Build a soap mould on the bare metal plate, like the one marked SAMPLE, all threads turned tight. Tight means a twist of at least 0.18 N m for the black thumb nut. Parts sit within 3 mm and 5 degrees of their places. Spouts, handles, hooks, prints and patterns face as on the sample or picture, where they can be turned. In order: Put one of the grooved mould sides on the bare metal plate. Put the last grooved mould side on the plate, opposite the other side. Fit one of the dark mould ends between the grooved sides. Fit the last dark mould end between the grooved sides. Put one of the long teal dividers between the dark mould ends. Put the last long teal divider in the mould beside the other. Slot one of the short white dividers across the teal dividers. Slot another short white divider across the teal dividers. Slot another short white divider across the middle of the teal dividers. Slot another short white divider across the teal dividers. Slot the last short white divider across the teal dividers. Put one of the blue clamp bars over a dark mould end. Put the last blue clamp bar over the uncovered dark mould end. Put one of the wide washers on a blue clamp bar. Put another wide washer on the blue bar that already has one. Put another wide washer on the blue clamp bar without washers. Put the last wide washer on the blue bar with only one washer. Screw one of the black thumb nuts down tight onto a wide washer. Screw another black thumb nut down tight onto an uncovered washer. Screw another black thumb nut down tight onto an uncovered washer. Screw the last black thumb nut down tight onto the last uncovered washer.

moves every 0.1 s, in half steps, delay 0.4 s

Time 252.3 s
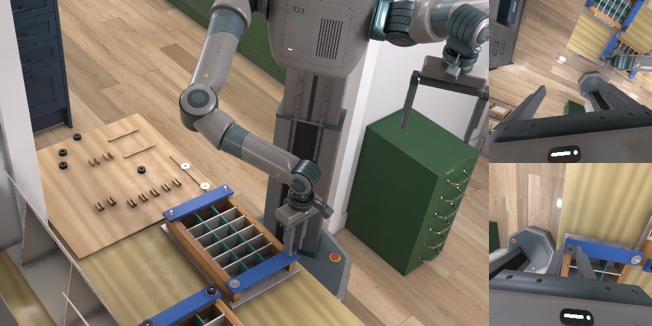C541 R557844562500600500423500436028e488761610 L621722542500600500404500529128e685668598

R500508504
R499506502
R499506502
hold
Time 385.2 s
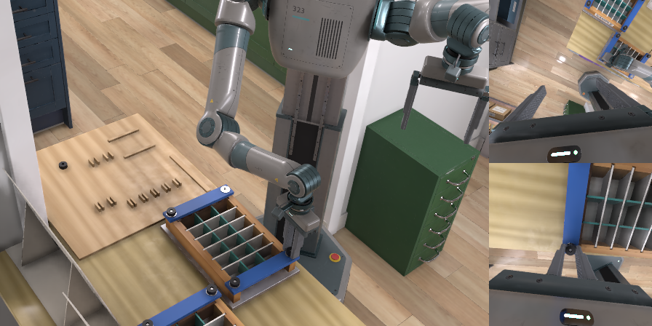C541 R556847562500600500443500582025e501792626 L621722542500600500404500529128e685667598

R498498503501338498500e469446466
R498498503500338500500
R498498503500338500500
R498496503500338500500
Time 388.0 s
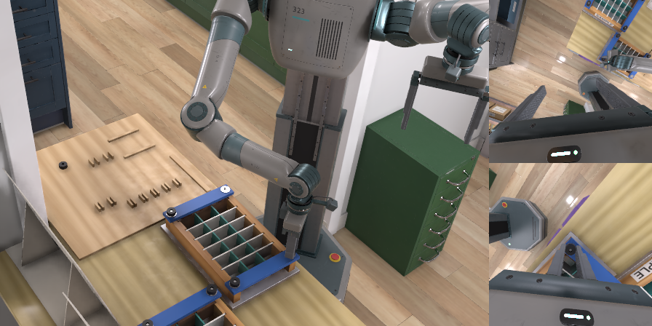C541 R556847562500600500458500409025e490775616 L621722542500600500404500529128e685668598

R500498504500664500500
R500498504500662500500e539542525
R500498504500660500500
R500498504500622500500
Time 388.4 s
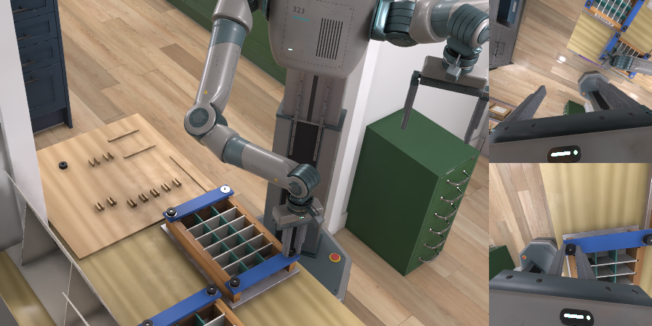C541 R556847562500600500406500465025e493782620 L621722542500600500404500529128e685668598

R500498504500574500500
hold
hold
hold
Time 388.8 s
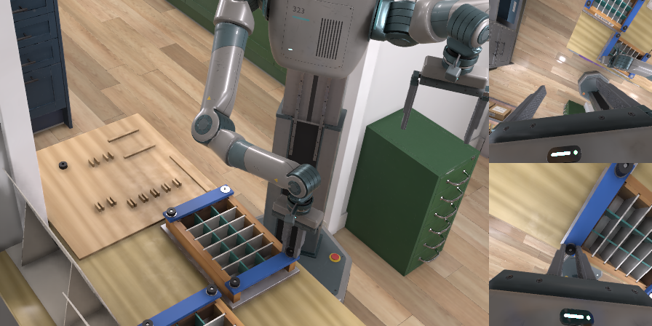C541 R556847562500600500420500560025e498790624 L621722542500600500404500529128e685668598

hold
R500498504500456500510
R500498504500410500500
R500498504500370500500
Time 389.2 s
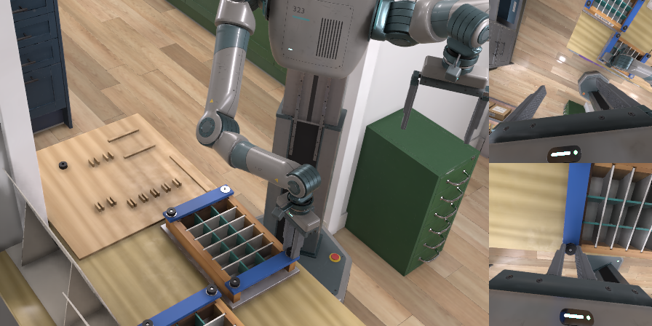C541 R556847562500600500443500582025e501792626 L621722542500600500404500529128e685668598

R497498501500356500500e465452469
R497498501501352498500
R497498501501352498500
R498498503500352500500
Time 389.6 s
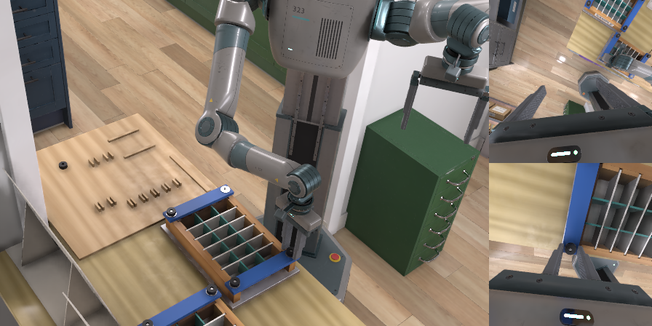C541 R557848562500600500430500571035e500791625 L621722542500600500404500529128e685668598

R498498503500352500500
R500496504500350500500
R498496503500350500500
R498498503500350500500e487452474
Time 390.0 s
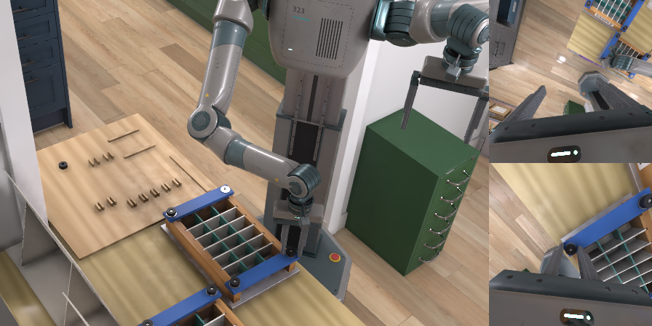C541 R557848562500600500400500499035e494784621 L621722542500600500404500529128e685668598

R498498503500352500500
R497498501500352500500
R498498503500352500500
R498498503500350500500
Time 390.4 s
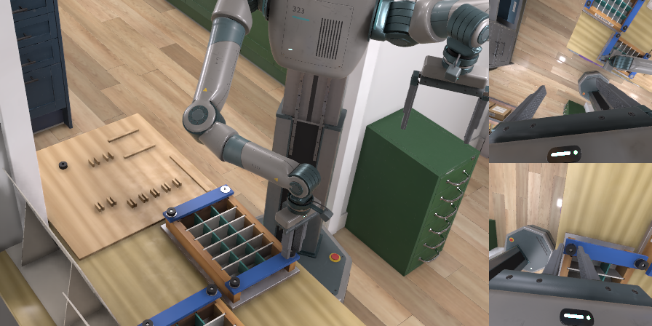C541 R557848562500600500432500427035e491778617 L621722542500600500404500529128e685668598

R499496502500366500500
R499496502500442500500
R499496502500530500484
R500498504501600498500e508522509
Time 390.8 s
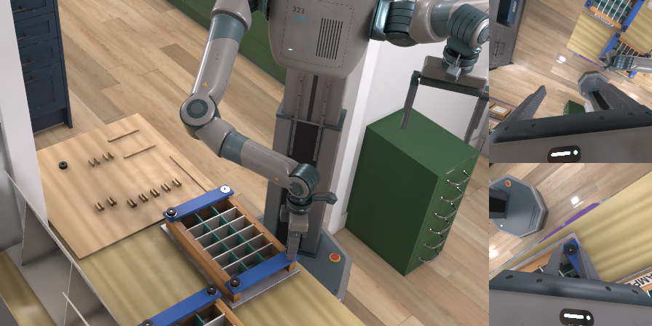C541 R556848562500600500497500400035e489771614 L621722542500600500404500529128e685668598

R500500504501634498500
R500500504500646500500
R500500504500650500500
R498498503500650500493
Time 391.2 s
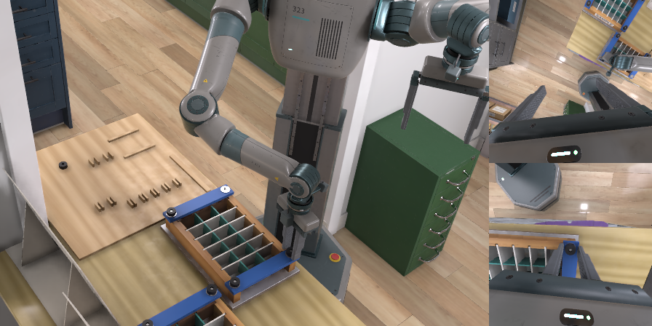C541 R556847562500600500549500413035e488768613 L621722542500600500404500529128e685668598

R498498503500650500500
R498498503500650500500e520538518
R498498503500644500500
R498500503500620500500
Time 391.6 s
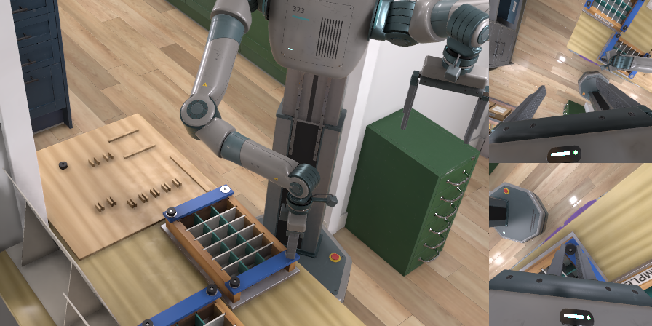C541 R556847562500600500476500403025e490773615 L621722542500600500404500529128e685667598

R499500502500590500500
R499498502500466500500
hold
hold
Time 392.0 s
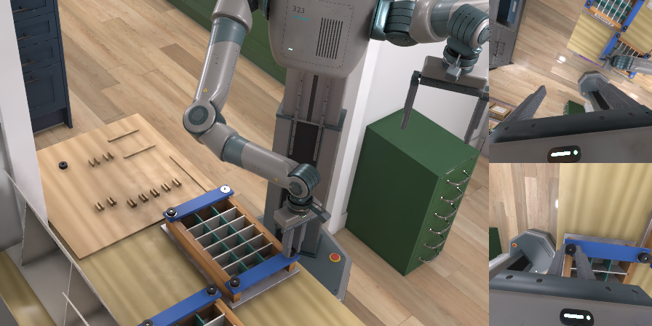C541 R556847562500600500413500450025e492779618 L621722542500600500404500529128e685667598

hold
R498498503500490500504
R498498503500506500490
R498498503500524500500
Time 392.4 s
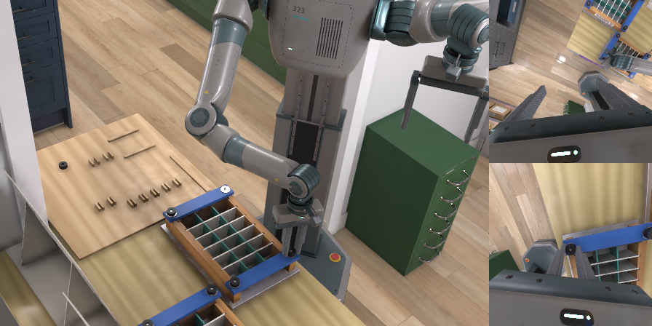C541 R556847562500600500404500472025e493781619 L621722542500600500404500529128e685667598

R498498503500532500500
hold
R498498503500516500500
hold
